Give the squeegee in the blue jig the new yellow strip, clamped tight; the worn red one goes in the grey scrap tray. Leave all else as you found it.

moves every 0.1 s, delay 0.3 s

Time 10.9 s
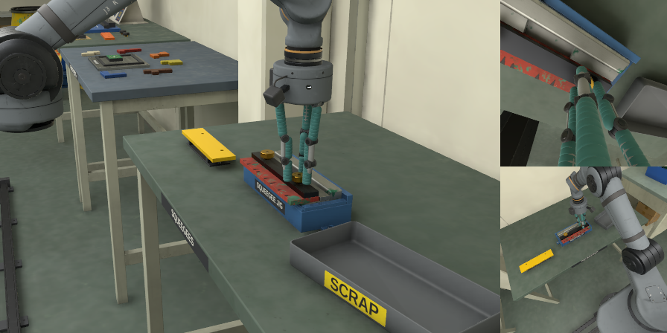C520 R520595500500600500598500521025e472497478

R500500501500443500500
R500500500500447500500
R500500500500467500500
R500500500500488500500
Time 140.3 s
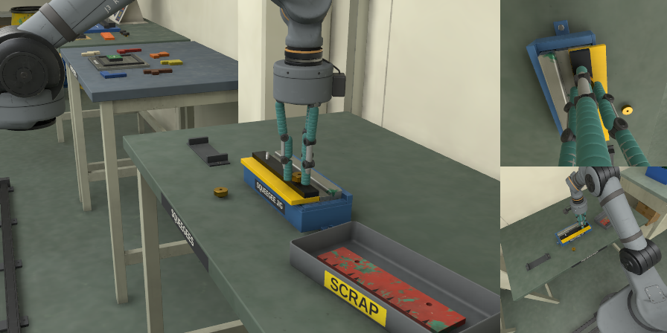C520 R520595500500600500439500421025e472496480

R500500501500518500500
R500500501500521500500
R500500501500534500500
R500500501500548500500
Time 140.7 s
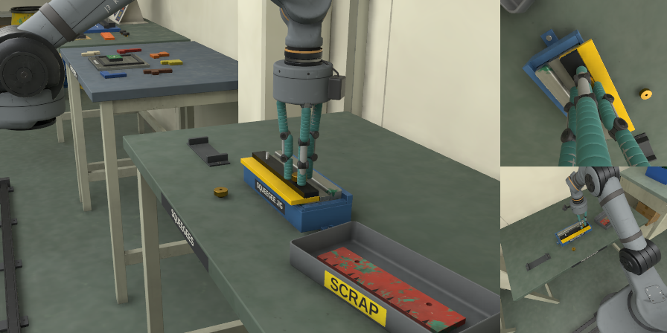C520 R520595500500600500417500444025e472496480

R500500501500554500500
R500500501500556500500
R500500501500557500500
R500500501500556500500
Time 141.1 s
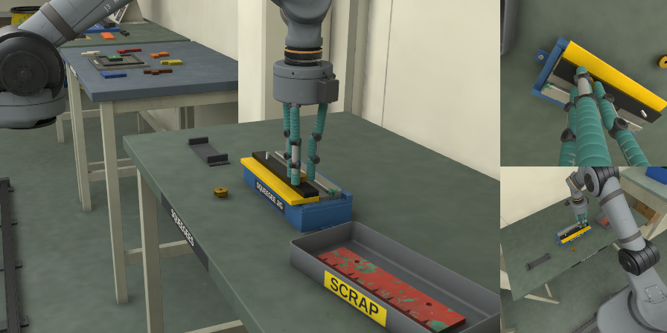C520 R520595500500600500401500486025e472496480

R500500501500556500500
R500500501500553500500
R500500501500533500500
R500500501500512500500
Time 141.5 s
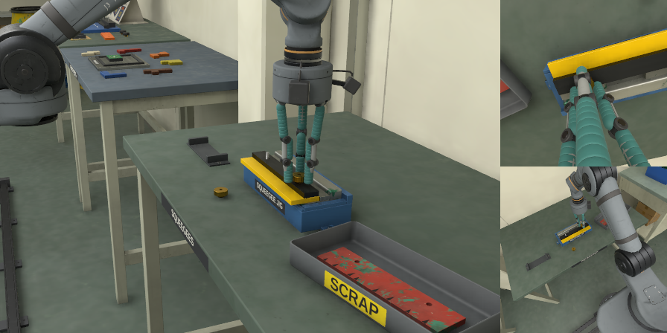C520 R520595501500600500430500571025e471495482

hold
hold
R500500501500492500510
R500500501500482500508
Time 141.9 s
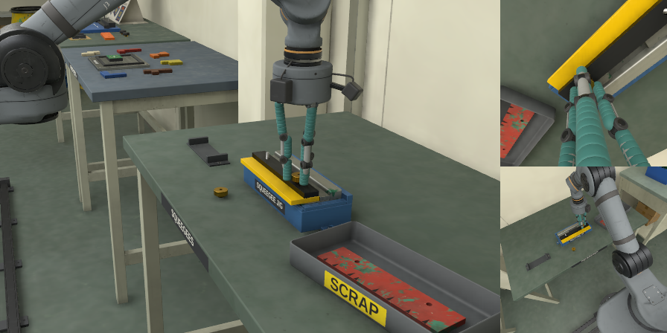C520 R520595501500600500464500593025e471495483

R500500501500467500500
R502500499500455500500
R501500498500449500500
R500500499500448500500
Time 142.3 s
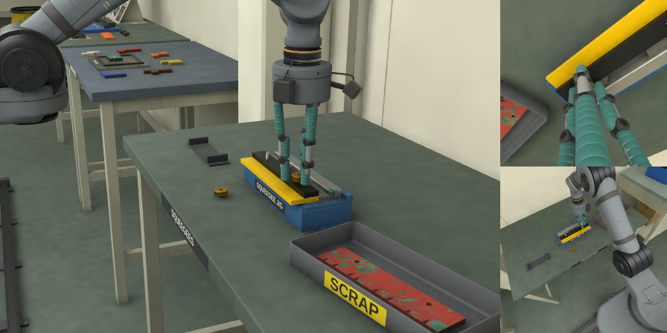C520 R520595501500600500448500585033e471495483

R500500500500448500500
R500500501500448500500
R500500500500448500500
R500500499500448500500
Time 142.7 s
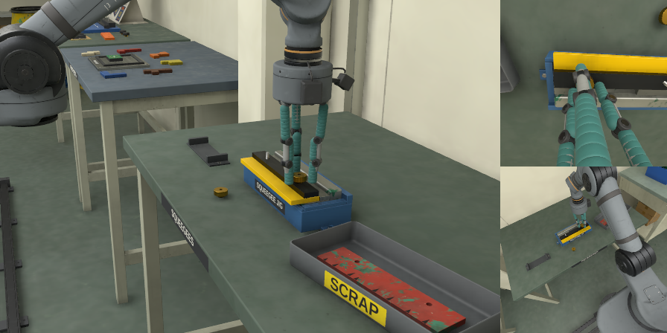C520 R520595501500600500404500527033e471495482

R500500500500448500500e502503493
R500500500500448501500
R500500499500448501500
R500500500501448500500
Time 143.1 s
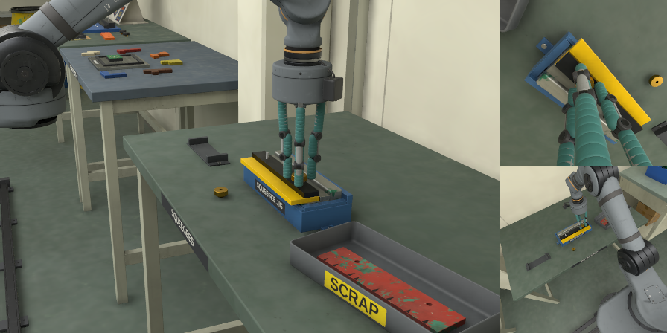C520 R520595501500600500408500460033e471496481

R500500501501449500500
R500500500500449500500
R500500499500448500500
R500500501500447500500
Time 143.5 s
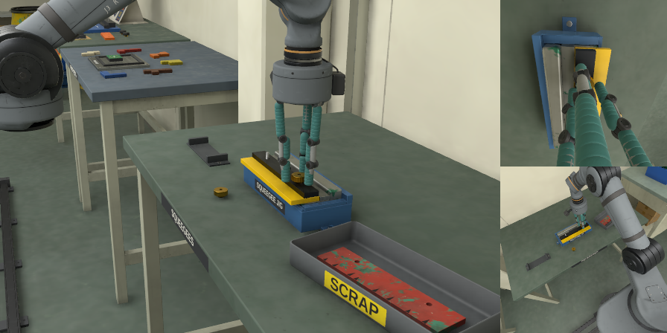C520 R520595501500600500471500404033e472497479

R500500500500448500500
R500500500499448500500
R500500500499448500500
R500500500500448501500
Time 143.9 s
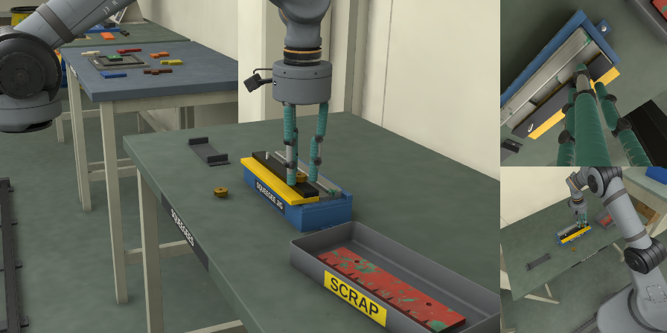C520 R520595501500600500537500407033e472497478

R500500500500448501500
R501500499500448500500
R500500500500448500500
R500500500500448500500
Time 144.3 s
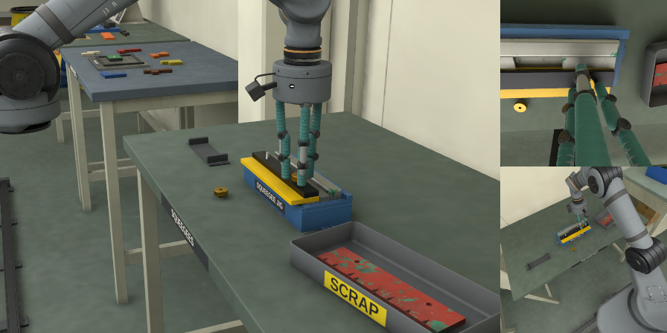C520 R520595501500600500595500468033e472498477

R500500500500448500500
R500500500500452500500
R500500500500470500500
R500500500500489500500
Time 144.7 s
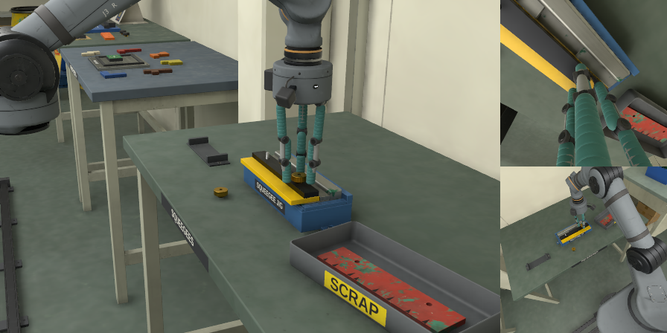C520 R520595501500600500590500544033e472498477

hold
R500500500500500500500
hold
R500500500500501500483
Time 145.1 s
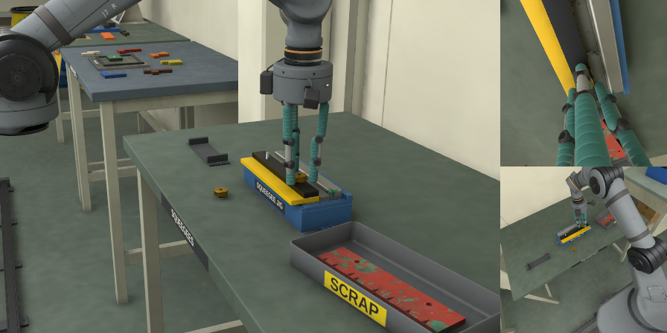C520 R520595501500600500568500573033e472499476

R500500500500508500500
R500500500500518500500
R500500501500534500500
R500500501500548500500e499501500
R500500501500554500500
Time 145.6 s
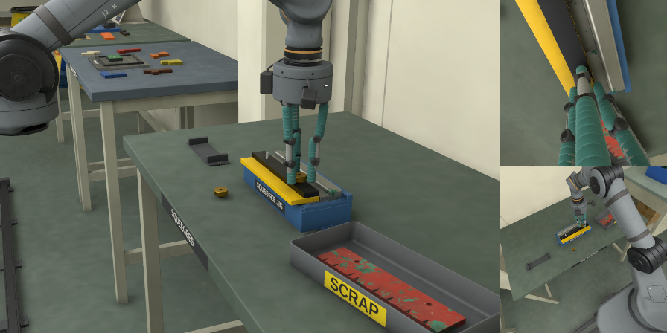C520 R520595500500600500574500567026e472498476

R500500501500556500500
R500500501500557500500
R500500501500557500500
R500500500500556500500
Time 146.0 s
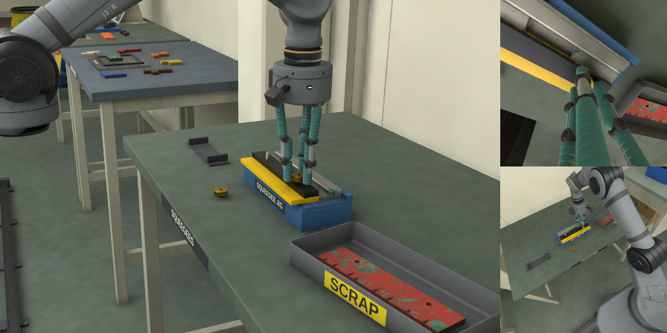C520 R520595500500600500600500504025e472499477

R500500500500553500500
R500500500500541500500
R500500500500527500500
R500500500500520500500
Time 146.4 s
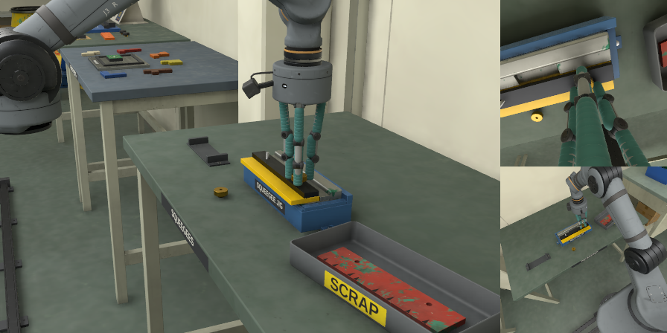C520 R520596501500600500570500429025e472498478

R500500500500519500500
R500500500500519500500
R500500500500521500500
R500500500500534500500
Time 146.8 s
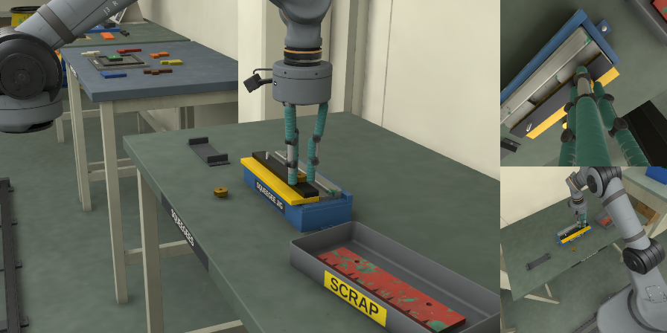C520 R520596501500600500536500407025e472497478

R500500500500548500500
R500500500500554500500e500500499
R500500500500556500500
R500500500500556500500
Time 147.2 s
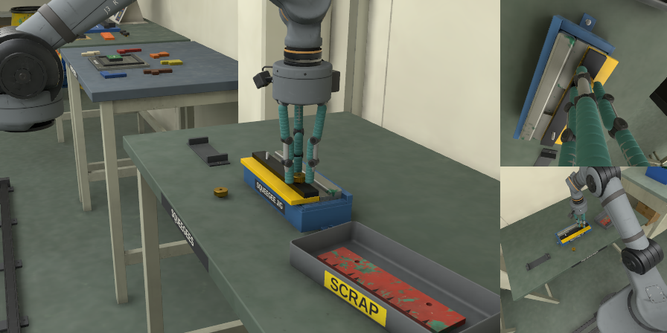C520 R520596501500600500493500400025e472497479

R500500500500554500500
R500500499500541500500
R500500499500527500500
R500500499500520500500
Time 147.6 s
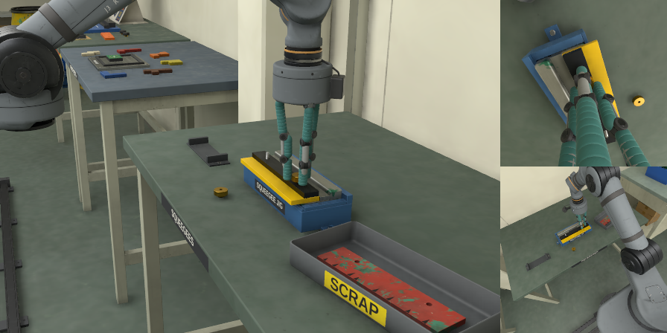C520 R520596501500600500422500437025e472496479

R500500499500519500500
R500500499500519500500
R500500499500519500500
R500500499500518500500
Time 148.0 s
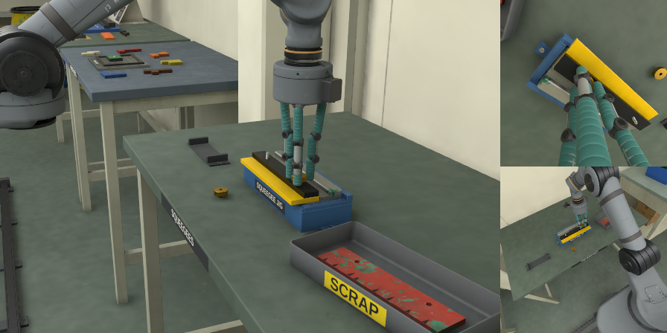C520 R520596501500600500403500474025e472496480

R500500500500498500500
hold
hold
hold
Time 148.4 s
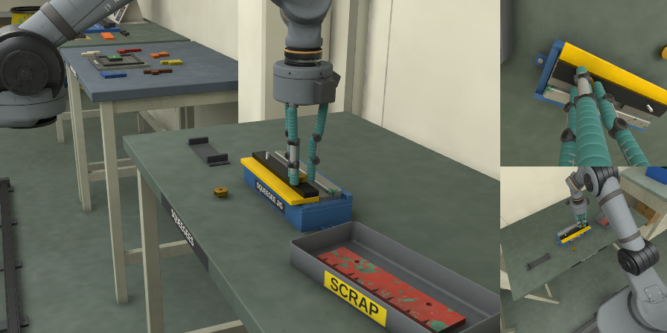C520 R520596501500600500400500498025e472496481

hold
R500500500500505500500
R500500500500511500500
R500500500500514500500
R500500500500514500500
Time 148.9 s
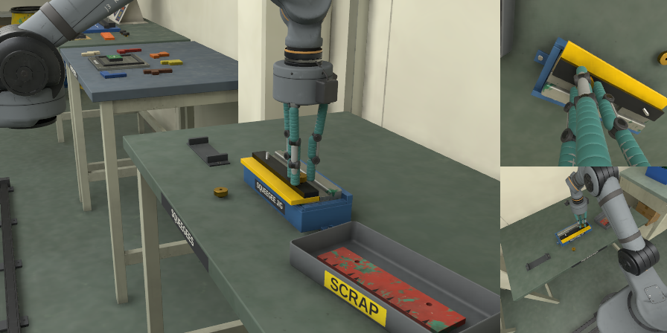C520 R520596501500600500400500491025e472496481

R500500500500514500500
R500500500500513500500
R500500500500509500500
hold
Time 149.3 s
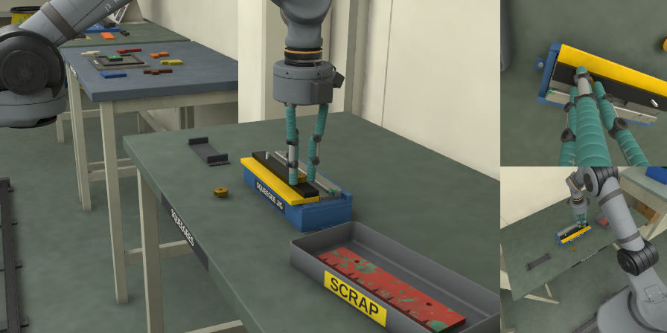C520 R520596501500600500400500509025e472496481

hold
R500500500500501500511
hold
hold
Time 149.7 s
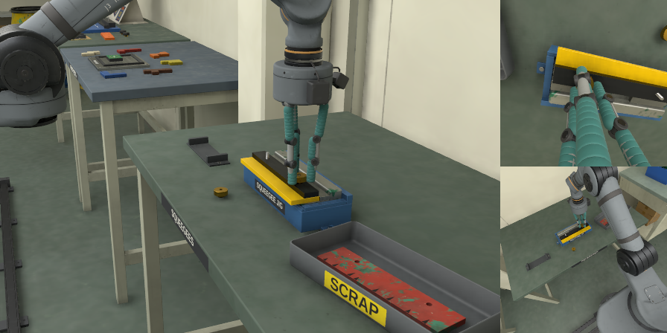C520 R520596501500600500402500519025e472496481

hold
R500499500
R500493500
R499487501500498500510
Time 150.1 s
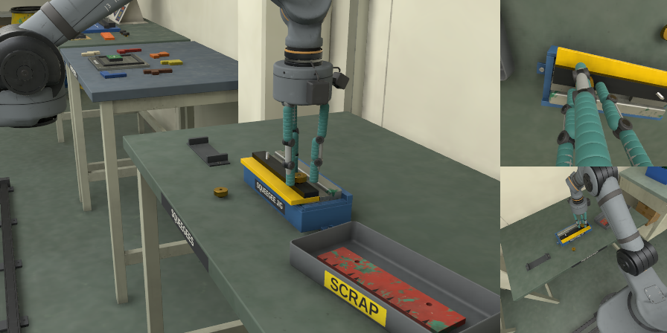C520 R520596501500600500402500519036e472496481

R491485505500485500500
R481487511500469500500
R469493519500457500500
R458499526500450500500
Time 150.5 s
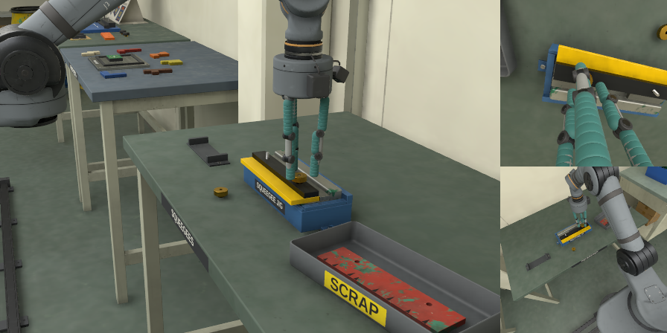C520 R520593501500600500402500518037e471494481

R453502528500448500500
R453503528500447500500
R456507526499447501500
R461512523499447501500
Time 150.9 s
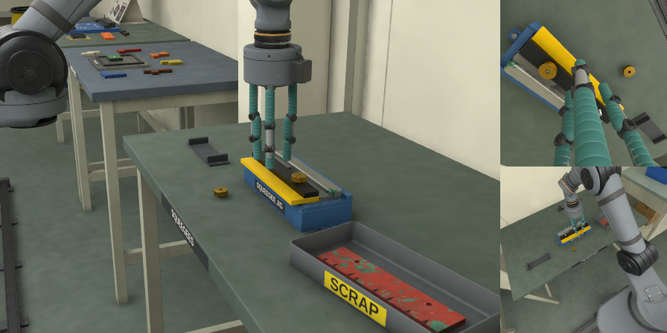C520 R505590510501600500412501452046e462488484

R470521518500448501500
R480529512500451501500
R490530506500461501500
R497524502501473501500
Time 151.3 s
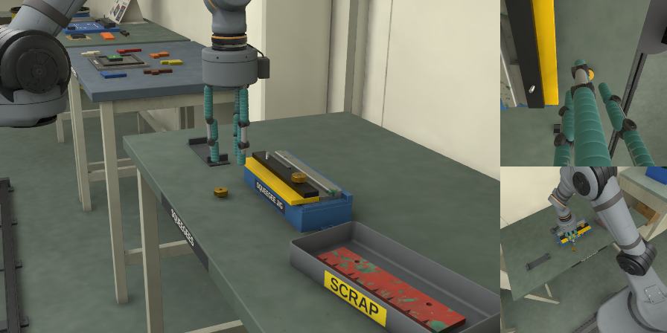C520 R488594521501600499473500404046e453484490

R500514500501486501500
hold
hold
hold
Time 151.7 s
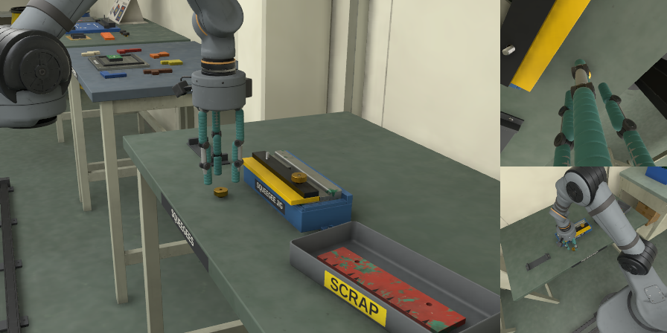C520 R484605523500600500524500403046e455488495

R500505500500495500500
R500510500500487500500
R500512500500476500500
R500512500500468500500
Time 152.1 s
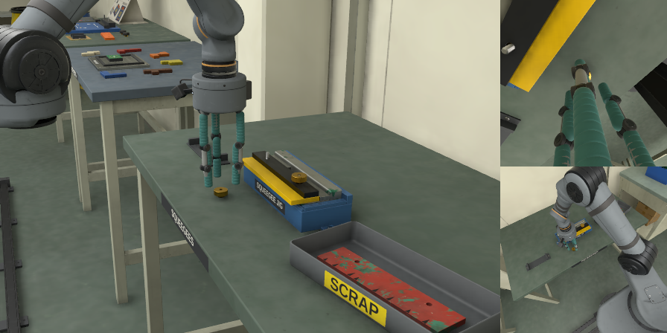C520 R484605523500600500525500403046e455489495

R500510500500469500500
R500507500500476500500
R500504500501487500500
R500502500501496499470e500503497
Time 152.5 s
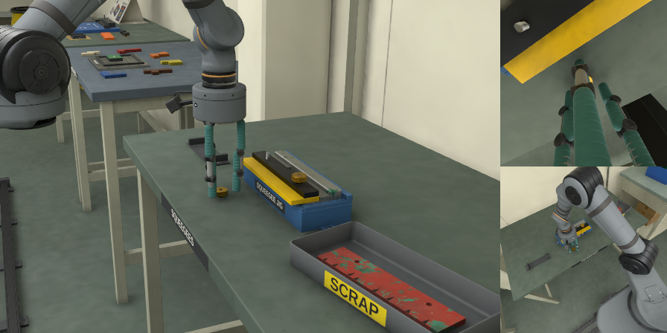C520 R484611523500600500560500420046e457492496

hold
hold
hold
hold
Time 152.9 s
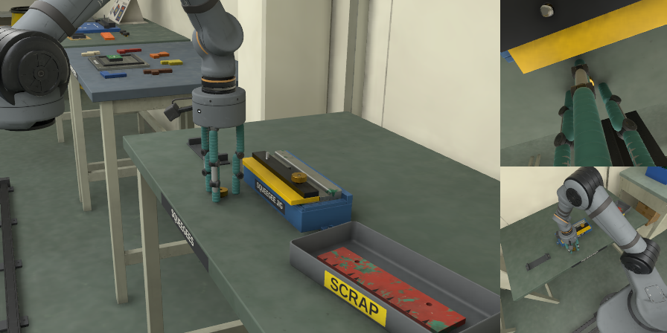C520 R484613523500600500572500431044e458493496

hold
hold
hold
hold
